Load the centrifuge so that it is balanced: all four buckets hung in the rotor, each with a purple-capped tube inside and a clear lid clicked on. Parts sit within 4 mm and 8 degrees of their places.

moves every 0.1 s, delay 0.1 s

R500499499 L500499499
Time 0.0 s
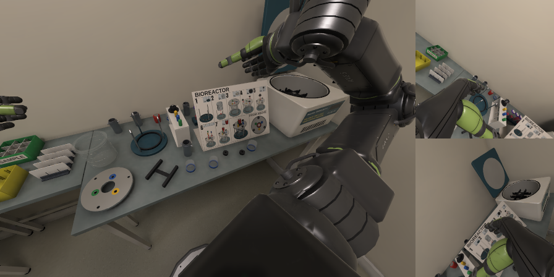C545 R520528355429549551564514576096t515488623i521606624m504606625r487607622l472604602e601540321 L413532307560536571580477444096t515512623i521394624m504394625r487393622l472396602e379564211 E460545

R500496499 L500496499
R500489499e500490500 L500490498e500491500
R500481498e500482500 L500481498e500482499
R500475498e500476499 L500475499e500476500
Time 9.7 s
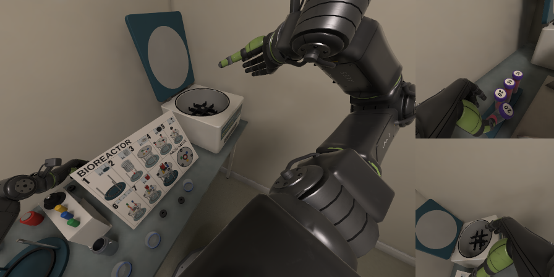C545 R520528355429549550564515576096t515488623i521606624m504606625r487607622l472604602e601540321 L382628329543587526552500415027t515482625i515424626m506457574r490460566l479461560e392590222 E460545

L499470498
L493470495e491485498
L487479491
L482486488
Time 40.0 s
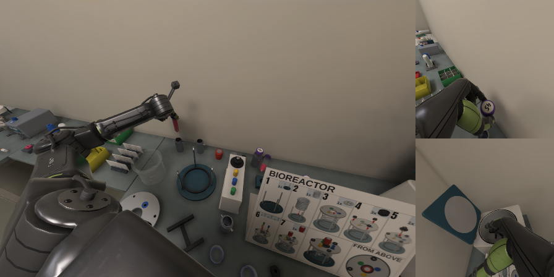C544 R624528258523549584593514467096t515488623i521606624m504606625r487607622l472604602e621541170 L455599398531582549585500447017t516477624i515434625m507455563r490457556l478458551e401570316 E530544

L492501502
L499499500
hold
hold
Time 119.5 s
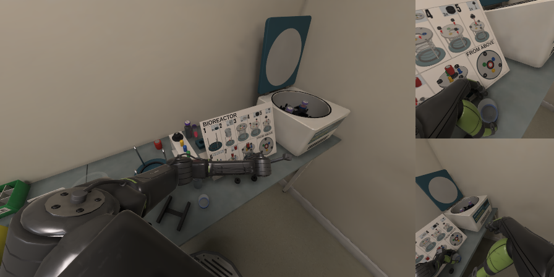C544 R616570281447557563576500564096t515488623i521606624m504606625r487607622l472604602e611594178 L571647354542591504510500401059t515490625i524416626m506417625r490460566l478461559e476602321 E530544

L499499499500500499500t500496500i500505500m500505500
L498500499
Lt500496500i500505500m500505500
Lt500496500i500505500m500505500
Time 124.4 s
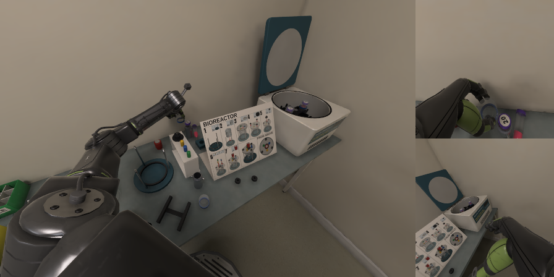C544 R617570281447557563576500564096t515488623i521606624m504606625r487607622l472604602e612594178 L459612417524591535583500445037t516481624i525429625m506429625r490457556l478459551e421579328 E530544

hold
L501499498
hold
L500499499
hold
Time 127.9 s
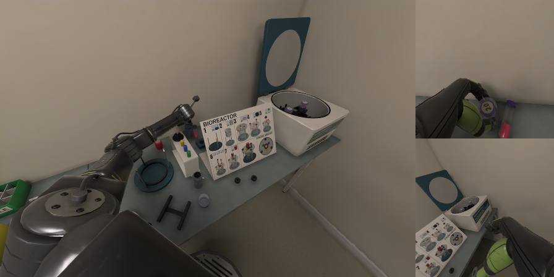C543 R616570282447557563576500564096t515488623i521606624m504606625r487607622l472604602e611594180 L468628423525589537583501444036t518481624i524430625m507430624r490457556l478459551e431586331 E530544

L500473500t500475494i498512497
L500456498500501500500t501477495i499511498m500510497
L503445490500505500500t501478495
L505440482501508500500t501479495i499510498m500510497e486480503
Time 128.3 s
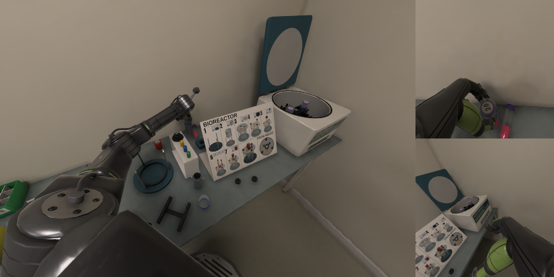C544 R617570281447558562576500564096t515488623i521606624m504606625r487607622l472604602e612594177 L469618420524591534582500443037t516481625i524429625m506429625r490457556l478459551e430583329 E530544

L509441478501512500500t501480496e484480501
L512445476500515500500m500509497e486480501
L515447476499516500500t502481496
L515446476500516500500i499509498
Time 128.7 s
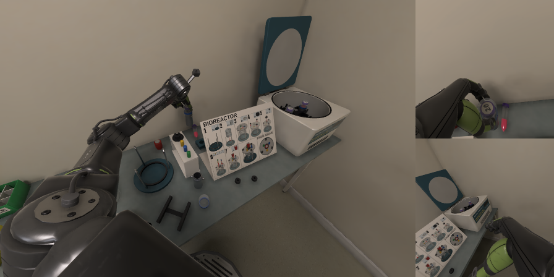C544 R617570281447557563576500564096t515488623i521606624m504606625r487607622l472604602e612594178 L473594413529591531572500431037t516482625i524430625m506429625r490457556l478459551e423575331 E530544

L516445477500516499500
L515444477500516499500
L515446476500516500500
L513449476500515500500
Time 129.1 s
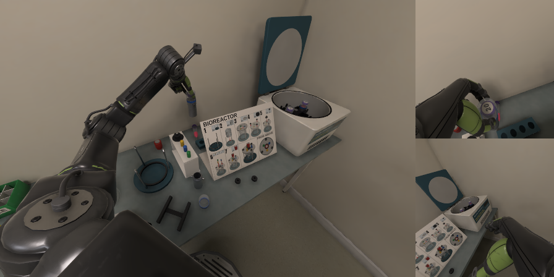C544 R617570281447557563576500564096t515488623i521606624m504606625r487607622l472604602e612594178 L481568402537590522551500414037t517482625i524429625m506429625r490457556l478459551e422567332 E530544

L511458480500512500500
L508468485500509500500e504484504
L504482492500505500500e502491502
hold
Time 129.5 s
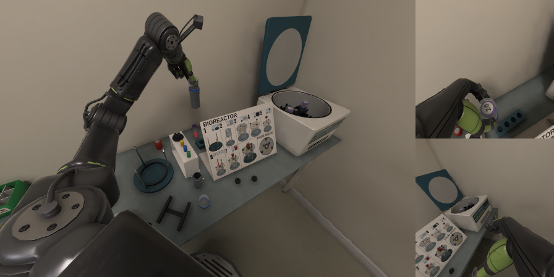C544 R617570281447557563576500564096t515488623i521606624m504606625r487607622l472604602e611594178 L485552394539591515537500407037t517482625i524429625m506429625r490457556l478459551e425560335 E530544

hold
hold
hold
hold
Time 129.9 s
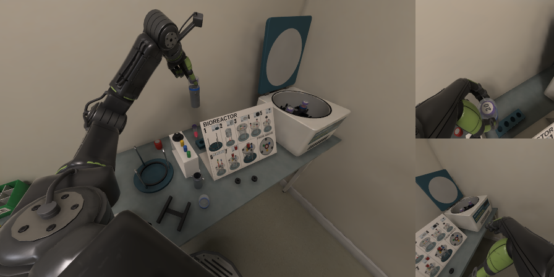C544 R617570281447557563576500564096t515488623i521606624m504606625r487607622l472604602e612594178 L485552394539591515536500407037t517482625i524429625m506429625r490457556l478459551e426559335 E530544

Lt503481496
hold
B502498500
B508494500
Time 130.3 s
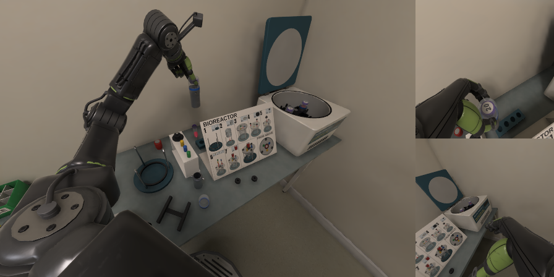C544 R617570281447557563576500564096t515488623i521606624m504606625r487607622l472604602e612594178 L485552394539591515536500407037t518482625i524429625m506429625r490457556l478459551e426559335 E530544

B515488500
L504499500 B521482500
B527477499
B533472499
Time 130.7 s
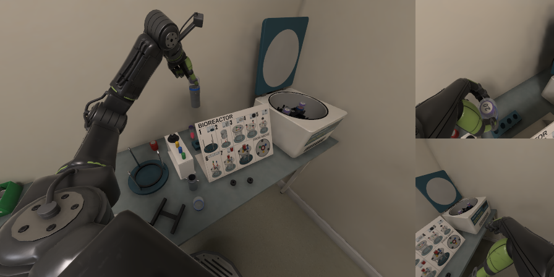C543 R617570281447558563577500564096t515488623i521606624m504606625r487607622l472604602e613594178 L486552394540590515536500407037t518482625i524429625m506429625r490457556l478459551e428559336 E530544

B538468499
B542465500
B546462500
B549459499
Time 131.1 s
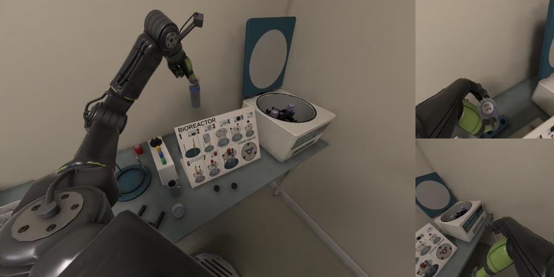C544 R617570281447557563577500564096t515488623i521606624m504606625r487607622l472604602e609594177 L486552394539591515536500407037t518482625i524429625m506429625r490457556l478459551e423559334 E530544

Lt500481497 B552457499
B554456499
B555455499
B554454499
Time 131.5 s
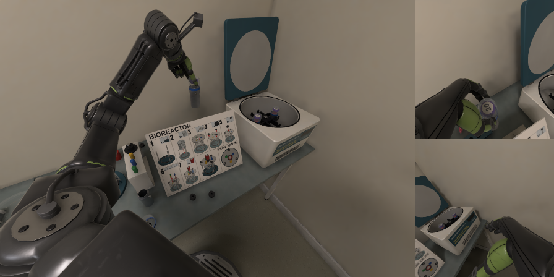C544 R617570281447557563576500564096t515488623i521606624m504606625r487607622l472604602e608594177 L486552394539591515536500407037t517482625i524429625m506429625r490457556l478459551e422559334 E530544

B553455499
B551457500
B549459500
B546462499
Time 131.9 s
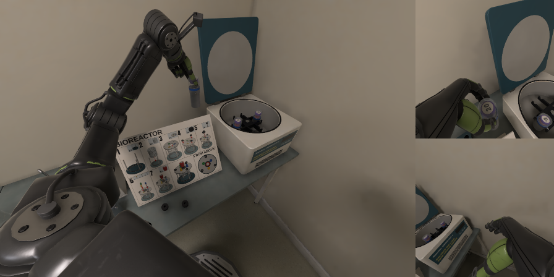C544 R616570281447557563576500564096t515488623i521606624m504606625r487607622l472604602e608594177 L485552394539591515536500407037t517482625i524429625m506429625r490457556l478459551e422559334 E530544

B542465499
B538469499
B533473500
B527478500
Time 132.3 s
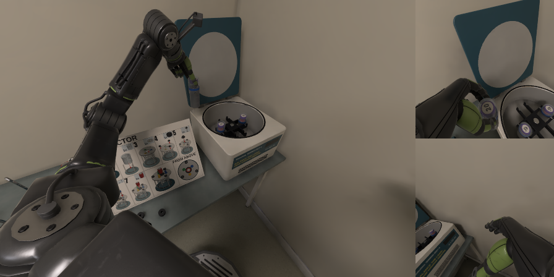C544 R616571281447557563576500564096t515488623i521606624m504606625r487607622l472604602e608594177 L485552394539591515536500407037t517482625i524429625m506429625r490457556l478459551e422559334 E530544

B521482500
B514488499
B508493500
hold
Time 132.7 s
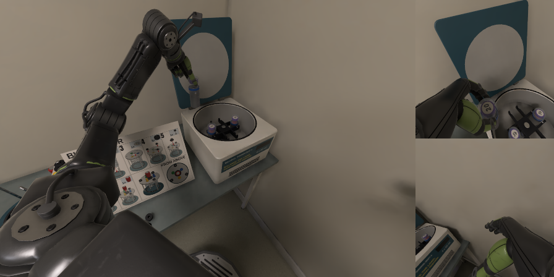C544 R616571280447557562576500565096t515488623i521606624m504606625r487607622l472604602e610594177 L485552394539591515536500407037t517482625i524429625m506429625r490457556l478459551e424559334 E530544

hold
hold
hold
Lt502481496i498509498
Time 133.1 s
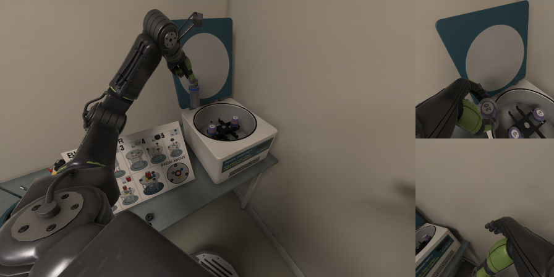C544 R616570281447557563576500564096t515488623i521606624m504606625r487607622l472604602e612594178 L485552394539591515536500407037t517482625i524429625m506429625r490457556l478459551e426559335 E530544

hold
hold
hold
hold
